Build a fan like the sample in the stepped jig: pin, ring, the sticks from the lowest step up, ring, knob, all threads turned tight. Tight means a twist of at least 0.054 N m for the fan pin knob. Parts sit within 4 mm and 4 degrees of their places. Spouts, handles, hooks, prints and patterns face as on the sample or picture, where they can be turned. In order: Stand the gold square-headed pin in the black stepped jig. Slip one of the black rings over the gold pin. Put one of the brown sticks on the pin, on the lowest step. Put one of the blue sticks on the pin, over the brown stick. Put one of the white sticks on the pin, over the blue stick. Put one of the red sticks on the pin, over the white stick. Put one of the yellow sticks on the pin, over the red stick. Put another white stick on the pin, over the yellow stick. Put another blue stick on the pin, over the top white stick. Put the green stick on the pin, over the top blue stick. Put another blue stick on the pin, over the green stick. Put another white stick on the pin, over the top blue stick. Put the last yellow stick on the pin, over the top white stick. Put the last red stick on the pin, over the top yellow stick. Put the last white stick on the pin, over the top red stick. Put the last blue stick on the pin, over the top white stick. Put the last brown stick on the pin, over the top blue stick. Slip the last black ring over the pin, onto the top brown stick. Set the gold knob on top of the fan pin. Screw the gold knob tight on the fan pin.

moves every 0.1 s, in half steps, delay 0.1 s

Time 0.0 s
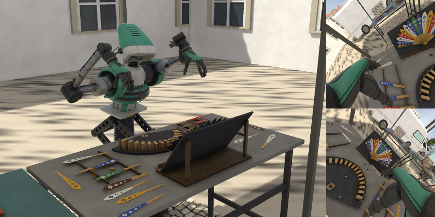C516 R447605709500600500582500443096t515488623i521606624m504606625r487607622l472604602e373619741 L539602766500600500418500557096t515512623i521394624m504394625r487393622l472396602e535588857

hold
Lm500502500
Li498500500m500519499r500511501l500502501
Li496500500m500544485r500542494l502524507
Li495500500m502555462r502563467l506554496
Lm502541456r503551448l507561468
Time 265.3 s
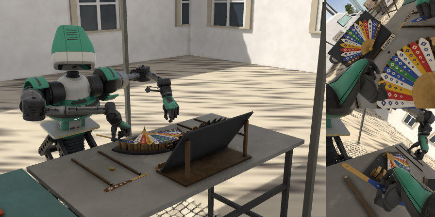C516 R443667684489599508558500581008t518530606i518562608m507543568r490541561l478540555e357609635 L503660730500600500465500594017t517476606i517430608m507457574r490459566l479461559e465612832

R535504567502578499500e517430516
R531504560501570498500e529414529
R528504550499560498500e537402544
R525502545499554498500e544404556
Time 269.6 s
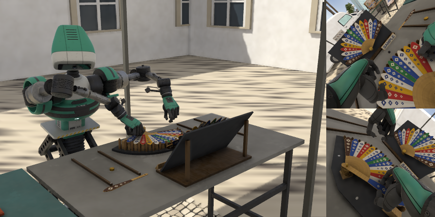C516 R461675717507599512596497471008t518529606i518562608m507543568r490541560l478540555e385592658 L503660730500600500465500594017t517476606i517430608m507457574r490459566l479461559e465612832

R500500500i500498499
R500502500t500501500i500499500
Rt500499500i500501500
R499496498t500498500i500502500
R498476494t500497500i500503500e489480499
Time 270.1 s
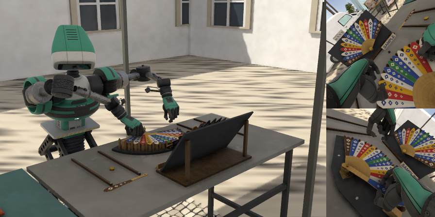C516 R461676717507599512596497471009t518529607i518563608m507543568r490541560l478540555e385592657 L503660730500600500465500594017t517476606i517430608m507457574r490459566l479461559e465612832

R498456484501502502500t499496500i499505500m500500501r500500501e479472493
R495452445501510504500t499496500i499506500m500500503r500500502l500500502e458466476
R493460405502516506500t499498500m500500504
R490474378502520506500m500500504r500500502
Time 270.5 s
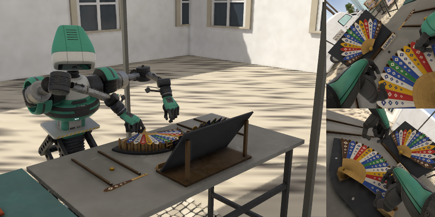C516 R460668709506599512594499467017t517524607i517569608m507543570r490541562l478540556e377586653 L503660730500600500465500594017t517476606i517430608m507457574r490459566l479461559e465612832

R490490370502520508500r500500502l500500502
R489498368500520508500m500500502r500500502e442500462
R490500370500522508500r500500502e446498469
R490498370502522508500e451506472
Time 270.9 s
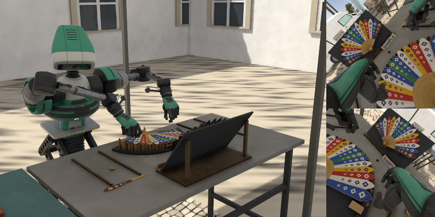C516 R457666683502599513589504454017t517524607i517570608m507543574r490541564l478540558e365586645 L503660730500600500465500594017t517476606i517430608m507457574r490459566l479461559e465612832

R490500370502522508500r500499501l501499501e455514473
R491500368502522508500r500499501e461514478
R491500368502522508500e466512482
R489500368502520508500e475518484
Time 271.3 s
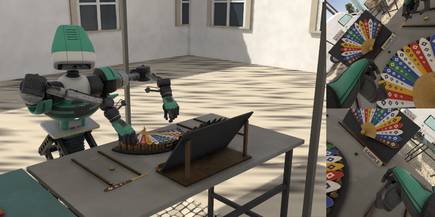C516 R455666655499599515580510441017t517524607i517570608m507543574r490540566l479539559e356589640 L503660730500600500465500594017t517476606i517430608m507457574r490459566l479461559e465612832

R489498368502520506500e480516487
R490502370502522506500
R490506372504522505500
R491520391504518505500
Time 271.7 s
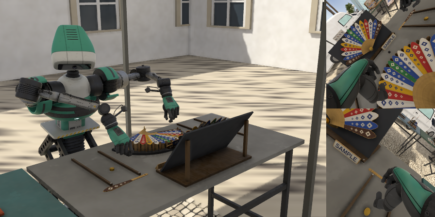C516 R452666629497598518569515430017t517524607i517570608m507543574r490540566l479539560e353594637 L503660730501600500465500594017t517476606i517430608m507457574r490459566l479461559e465612832

R492530411501514504500
R496536447501508502500
R500532477
R501520496498502501500
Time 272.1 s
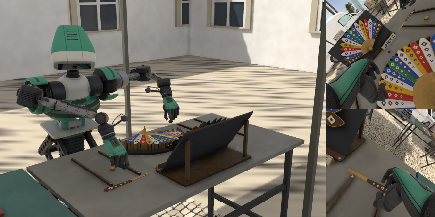C516 R450672613496598521563519425017t517524607i517570608m507543574r490540566l479539560e355600636 L503660730500600500465500594017t517476606i517430608m507457574r490459566l479461559e465612832

hold
hold
hold
hold
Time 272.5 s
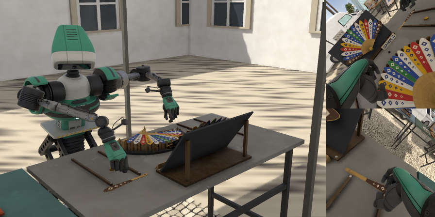C516 R450674613496598520562518424017t517524607i517570608m507543574r490540566l479539560e355600636 L503660730500600500465500594017t517476606i517430608m507457574r490459566l479461559e465612832

hold
hold
R501498502
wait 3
R507520494498498494500e502506499
R513538488497494488500e503518497
R515546486494494487500e503522497
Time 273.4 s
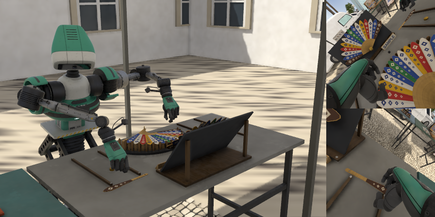C516 R451676612498598519563516424017t517524607i517570608m507543574r490540566l479539560e356602636 L503660730500600500465500594017t517476606i517430608m507457574r490459566l479461559e465612832

R511534487494496487500
R506520492
R501508498499500496500
hold
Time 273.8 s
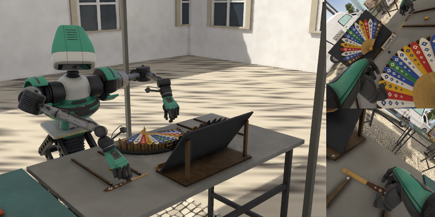C516 R454683610504599516566509426017t517524607i517570608m507543574r490540566l479539560e356604636 L503660730500600500465500594017t517476606i517430608m507457574r490459566l479461559e465612832

hold
hold
R499516498501500502500
R499530498502500501500
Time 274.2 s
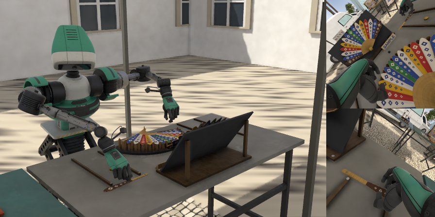C516 R454683609504599516566509426017t517524607i517570608m507543574r490540566l479539560e356605636 L503660730500600500465500594017t517476606i517430608m507457574r490459566l479461559e465612832

R500538500502500501500
R499528498
R500518500
hold
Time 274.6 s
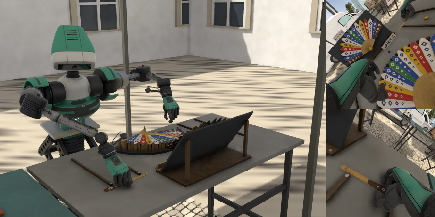C516 R454689609504598517566510426017t517524607i517569608m507543574r490540566l479539560e358608636 L503660730500600500465500594017t517476606i517430608m507457574r490459566l479461559e465612832

hold
hold
hold
R498502501t501505500i501495501 L501498479500488500500
L501500456500474500500
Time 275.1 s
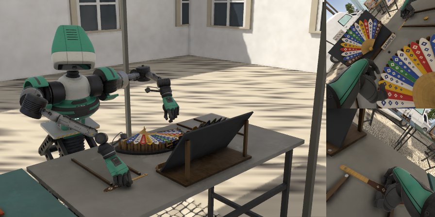C516 R454689609504599517566510426016t517525607i517569608m507543574r490540566l479539560e358608636 L503660729500600500463500593017t517476606i517430608m507457574r490459566l479461559e466612831

R498502501t500504500 L500500423500458500500
Rt500502500i500495500 L499500399500444500500
Ri500495500 L499498382500434500500
Rt500502500i500495500 L498498378499430498500
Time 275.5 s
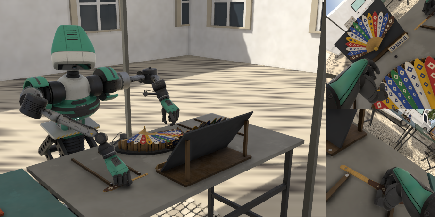C516 R454690609504599517566510426008t518530607i518562608m507543574r490540566l479539560e358608636 L503660711499600501432499573017t517476606i517430608m507457574r490459566l479461559e481615814

Rt500503500i500499500 L498498378499430498500
Rt500504500 L498498385499432498500e547514332
Rt500504500i500501500 L497498399499440498500e526506346
R498498501t500503500 L498498416499452498500e509502373
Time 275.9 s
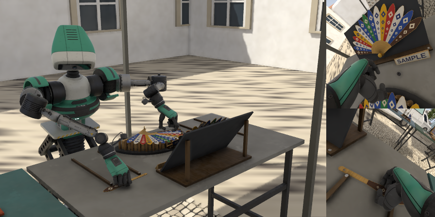C516 R454690609504599517566510426004t518534607i518561608m507543574r490540566l479539560e358608636 L502660687499600500406499535017t517476606i517430608m507457574r490459566l479461559e491618782

R498488501t500503500 L498500440499466498500
R500474500 L500498461499476498500
R501462502t500502500 L499500482
R501458502t500502500
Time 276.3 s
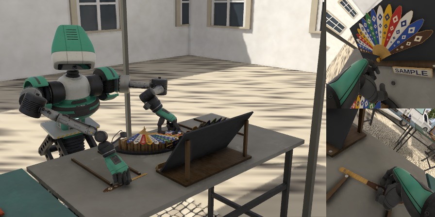C516 R453685609504598517566510426001t518536607i518562608m507543574r490540566l479539560e357606636 L502660678500600500401500517017t517476606i517430608m507457574r490459566l479461559e491619767

R500464500
R500472500t500502500e501480502 L498500501500500500500
R500484500e501486502
L500500500
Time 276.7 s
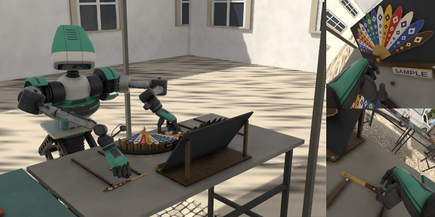C516 R453680609504598517566510426000t518538607i518562608m507543574r490540566l479539560e356603636 L502660678500600500401500517017t517476606i517430608m507457574r490459566l479461559e491620767

hold
Rt500502500
Rt500503500
hold
Rt500499499i500499499
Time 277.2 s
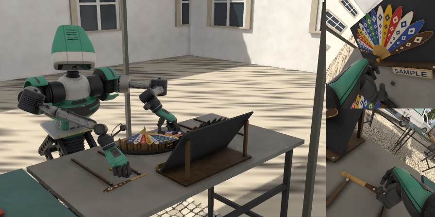C516 R454680609504598517566510426000t518541607i518562608m507543574r490540566l479539560e356603636 L502660678500600500401500517017t517476606i517430608m507457574r490459566l479461559e491619767

Rt500500498i501497498m500500498r500500499l500500499
Rt499501500i500497500m499500500r500500501l501500500
Rt499503501i500496501r500500501l500500501
Rt500502501i500496501m500500501r500500501l500500501
Ri500495500
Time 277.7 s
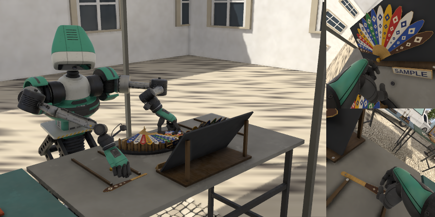C516 R453680609504598517566510426000t517542607i518558608m506543574r490540566l479539560e356603636 L502660678500600500401500517017t517476606i517430608m507457574r490459566l479461559e491619767

Rt501490500i500503500
Rt500485500i499510500
Rt499483500i498513500
hold
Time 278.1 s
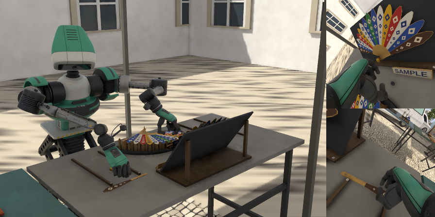C516 R454680609504598517566510426006t518532607i518563608m506543574r490540567l479539560e356603636 L502660678500600500401500517017t517476606i517430608m507457574r490459566l479461559e491619767

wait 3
Ri500500499
hold
hold
R498502501498500499500
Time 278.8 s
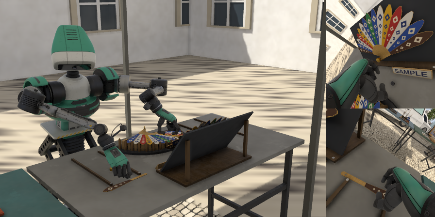C516 R454680609504598517566510426017t517524607i517569607m506543574r490540567l479539560e356603636 L502660678500600500401500517017t517476606i517430608m507457574r490459566l479461559e491619767

R498510501492498492500
R496516501489496489500
R496516501489496489500
R496512501492496492500e486512493
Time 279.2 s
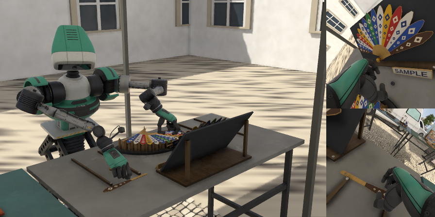C516 R453682609509599510568501427017t517524607i517569607m506543574r490540567l479539560e353603635 L502660678500600500401500517017t517476606i517430608m507457574r490459566l479461559e491619767

hold
hold
hold
hold
hold
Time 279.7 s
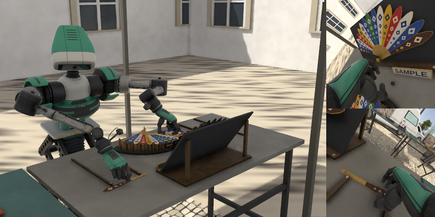C516 R453683609511599509569499428017t517524607i517569607m506543574r490540567l479539560e352605635 L502660678500600500401500517017t517476606i517430608m507457574r490459566l479461559e491619767

R500516500
R500532500500502500500
R500538500
R501528502
R501516502
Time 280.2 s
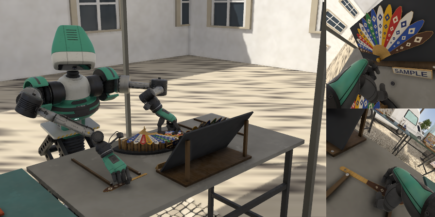C516 R453689609511599509568499427017t517524607i517569607m506543574r490540567l479539560e354608635 L502660678500600500401500517017t517476606i517430608m507457574r490459566l479461559e491619767

hold
hold
hold
hold
Rt501505500i501495500
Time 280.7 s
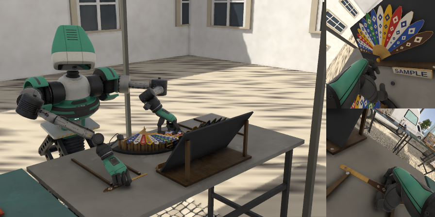C516 R453690609511599509568499427017t517524606i517569607m506543574r490540567l479539560e354608635 L502660678500600500401500517017t517476606i517430608m507457574r490459566l479461559e491619767

hold
hold
Ri500495500
hold
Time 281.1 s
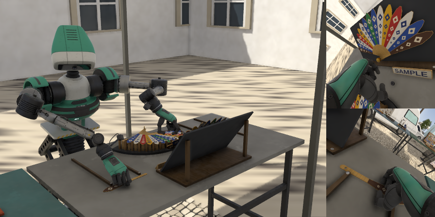C516 R453690609511599509568499427010t517529606i518564607m506543574r490540567l479539560e354608635 L502660678500600500401500517017t517476606i517430608m507457574r490459566l479461559e491619767

Rt500502500i500495500
Rt500499500i500499500r500500499l500500499
R498502501t500500499i500499499m500500498r500500497l500500498
Rt500502499i500497499m500500497l501500497
Rm500500497r500500497
Rm500500497r500500497l501501498
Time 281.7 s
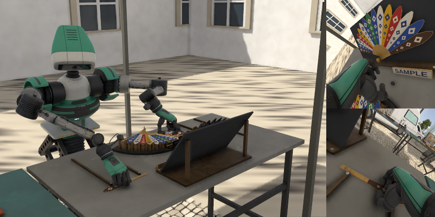C516 R453690609511599509568499427009t517529606i518563608m506543572r490540564l479539558e354608634 L502660678500600500401500517017t517476606i517430608m507457574r490459566l479461559e491619767

Rr500501498l500501498
Ri501496499m500501498r500501498
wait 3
R499502498
R503500497
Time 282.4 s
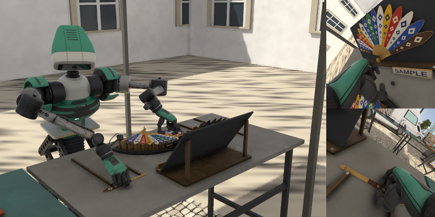C516 R453690609511599508568499427009t518529606i518563608m506544569r490541561l479540555e354608635 L502660678500600500401500517017t517476606i517430608m507457574r490459566l479461559e491619767

R505498495
R505498495
R503490495
R502478499
